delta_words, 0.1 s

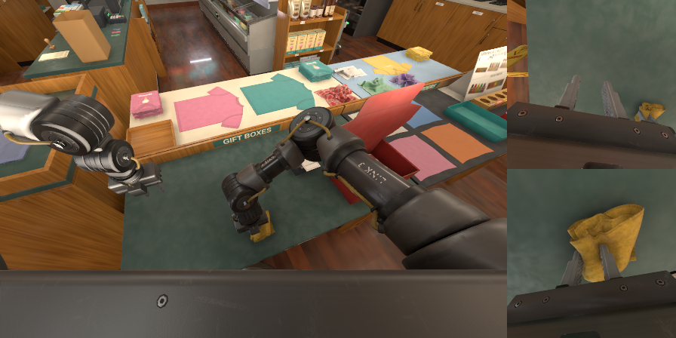R 2 675 200, 10 99 4, 94 -11 33, 28. L -318 478 257, -5 99 14, 94 0 34, 36. Base. Head 0 54. Camera 1499, 0 81 58, 100 0 0

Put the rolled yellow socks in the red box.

R right 2 down 3 away 1 tipaway 0 close 2 L away 1 B500500500 E500500
